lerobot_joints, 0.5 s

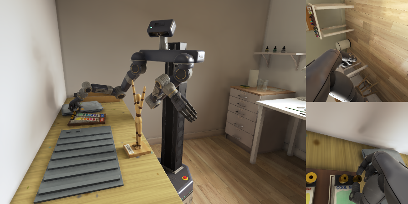R joints 71 44 -64 85 9 -83 56, 482 -506 49, -1 0 -100, 47 -88 -1, 7, tips 17 32 106, 19 63 108, 6 44 67, -10 40 59, -22 41 54. L joints -69 45 80 135 -95 -94 -35, 199 342 186, -70 29 -65, -58 -76 29, 96, tips 15 12 123, 21 -106 124, 4 -106 125, -13 -107 122, -28 -104 102. Torso joints 515. Base. Camera 1057 882 533, -70 -66 -27, -69 72 1
{"right_j1.pos": 71.4, "right_j2.pos": 43.7, "right_j3.pos": -64.4, "right_j4.pos": 85.1, "right_j5.pos": 9.0, "right_j6.pos": -83.2, "right_j7.pos": 55.9, "right_grip.pos": 7, "right_thumb_x.pos": 16.8, "right_thumb_y.pos": 31.7, "right_thumb_z.pos": 106.1, "right_index_x.pos": 18.7, "right_index_y.pos": 62.9, "right_index_z.pos": 107.8, "right_middle_x.pos": 6.3, "right_middle_y.pos": 43.7, "right_middle_z.pos": 66.8, "right_ring_x.pos": -9.5, "right_ring_y.pos": 40.3, "right_ring_z.pos": 59.0, "right_little_x.pos": -21.7, "right_little_y.pos": 40.9, "right_little_z.pos": 53.6, "left_j1.pos": -68.8, "left_j2.pos": 45.1, "left_j3.pos": 80.5, "left_j4.pos": 135.1, "left_j5.pos": -95.3, "left_j6.pos": -93.9, "left_j7.pos": -35.3, "left_grip.pos": 100, "left_thumb_x.pos": 15.0, "left_thumb_y.pos": 12.0, "left_thumb_z.pos": 123.1, "left_index_x.pos": 21.1, "left_index_y.pos": -105.7, "left_index_z.pos": 124.2, "left_middle_x.pos": 4.0, "left_middle_y.pos": -106.2, "left_middle_z.pos": 125.3, "left_ring_x.pos": -12.5, "left_ring_y.pos": -106.9, "left_ring_z.pos": 121.5, "left_little_x.pos": -28.2, "left_little_y.pos": -104.4, "left_little_z.pos": 102.2, "t1.pos": 515.1, "forward.pos": 0.0, "left.pos": 0.0, "turn_left.pos": 0.0}

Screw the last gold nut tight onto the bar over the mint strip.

{"right_j1.pos": 84.0, "right_j2.pos": 50.5, "right_j3.pos": -67.5, "right_j4.pos": 77.6, "right_j5.pos": 56.0, "right_j6.pos": -63.3, "right_j7.pos": -16.6, "right_grip.pos": 8, "right_thumb_x.pos": 17.3, "right_thumb_y.pos": 33.0, "right_thumb_z.pos": 106.5, "right_index_x.pos": 18.3, "right_index_y.pos": 60.9, "right_index_z.pos": 108.0, "right_middle_x.pos": 6.3, "right_middle_y.pos": 43.6, "right_middle_z.pos": 73.4, "right_ring_x.pos": -9.5, "right_ring_y.pos": 39.1, "right_ring_z.pos": 64.4, "right_little_x.pos": -21.3, "right_little_y.pos": 39.9, "right_little_z.pos": 58.2, "left_j1.pos": -68.8, "left_j2.pos": 45.1, "left_j3.pos": 80.7, "left_j4.pos": 134.9, "left_j5.pos": -95.1, "left_j6.pos": -93.8, "left_j7.pos": -35.2, "left_grip.pos": 100, "left_thumb_x.pos": 15.0, "left_thumb_y.pos": 12.0, "left_thumb_z.pos": 123.1, "left_index_x.pos": 21.1, "left_index_y.pos": -105.7, "left_index_z.pos": 124.2, "left_middle_x.pos": 4.0, "left_middle_y.pos": -106.2, "left_middle_z.pos": 125.3, "left_ring_x.pos": -12.6, "left_ring_y.pos": -106.9, "left_ring_z.pos": 121.5, "left_little_x.pos": -28.2, "left_little_y.pos": -104.4, "left_little_z.pos": 102.2, "t1.pos": 515.6, "forward.pos": 0.0, "left.pos": -0.1, "turn_left.pos": 0.0}
